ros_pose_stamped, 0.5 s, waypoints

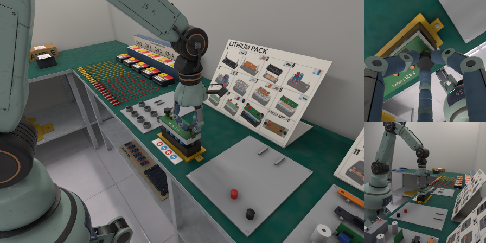R 401 -87 112, 0 0 -100, -94 -33 0, 18, tips 0 -17 146, 15 8 146, -15 9 146. Base. Camera 73 -491 490, 48 67 -57, 79 -62 -5
pose: {position: {x: 0.4010, y: -0.0869, z: 0.1121}, orientation: {x: 0.817, y: -0.577, z: 0.001, w: 0.002}}
gripper: {position: 0.0183}
thumb: {thumb_x: 0.0000, thumb_y: -0.0171, thumb_z: 0.1459}
index: {index_x: 0.0151, index_y: 0.0082, index_z: 0.1461}
middle: {middle_x: -0.0148, middle_y: 0.0086, middle_z: 0.1458}
base: {forward: 0.0000, left: 0.0000, turn_left: 0.000}

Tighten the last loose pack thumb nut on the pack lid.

pose: {position: {x: 0.4009, y: -0.0869, z: 0.1121}, orientation: {x: 0.685, y: -0.729, z: 0.001, w: 0.001}}
gripper: {position: 0.0036}
thumb: {thumb_x: 0.0000, thumb_y: -0.0121, thumb_z: 0.1439}
index: {index_x: 0.0081, index_y: 0.0042, index_z: 0.1431}
middle: {middle_x: -0.0088, middle_y: 0.0046, middle_z: 0.1428}
